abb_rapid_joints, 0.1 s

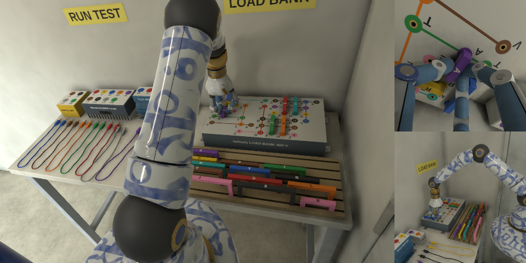R joints 9 47 17 83 -16 51 -79, 607 21 66, 3 0 -100, -4 100 0, 9, tips 0 -17 145, 5 8 146, -8 8 145. Torso joints 540. Base. Camera -96 -185 645, 68 31 -67, 27 -95 -17
MoveAbsJ [8.5,46.8,16.6,83.3,-15.8,50.5,-79.4], vmax, fine, tool0;
g_MoveTo 9.2;
Set_thumb [0.0,-17.4,145.1];
Set_index [4.9,8.0,146.1];
Set_middle [-8.0,7.7,144.8];
Set_torso [540.0];
Set_base [0.0,0.0,0.0];

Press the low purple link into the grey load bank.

MoveAbsJ [8.6,46.9,16.6,83.4,-15.8,50.5,-79.3], vmax, fine, tool0;
g_MoveTo 11.0;
Set_thumb [0.0,-19.5,144.1];
Set_index [5.6,7.8,145.1];
Set_middle [-8.6,7.5,143.8];
Set_base [-0.1,0.1,0.0];
